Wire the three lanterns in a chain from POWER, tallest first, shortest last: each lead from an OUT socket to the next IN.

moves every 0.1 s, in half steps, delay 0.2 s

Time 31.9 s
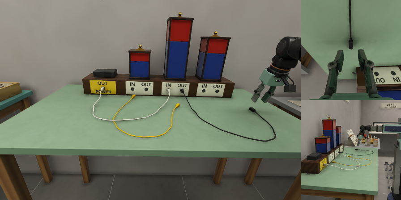C523 R624559402501596530400500503034e618506361

R501564519
R499562518
R500552515
R499532510
hold
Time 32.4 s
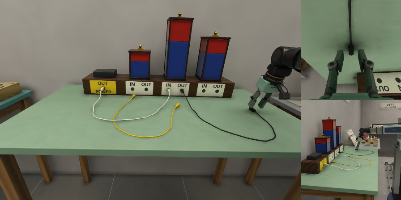C523 R624570405501596530400500503034e619515364

R500506502
R500502500500500500466
hold
hold
hold
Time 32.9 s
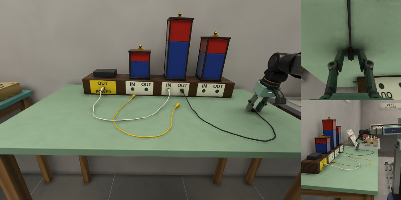C523 R624573406501596530400500503034e619516364

hold
hold
hold
hold
R495484505
R483470510
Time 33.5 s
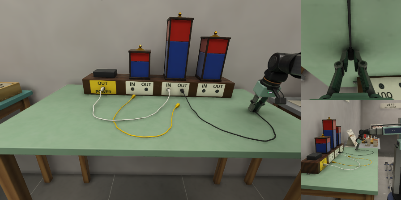C523 R624573406501596530400500503013e619516364

R460458521
R436456531
R410464543500498500500
R393476553
R380488558
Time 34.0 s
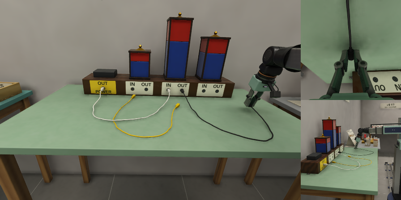C523 R616566410501596529400500503013e612511368

R375496559500498500500
R375500561500496500500
R379502562
R390502567
R405502571500498502500
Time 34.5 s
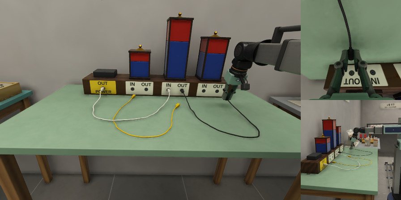C523 R592565422501596529400501501013e592510380

R433500568
R460500560
R481500541
R493500521
R498500508502498500500
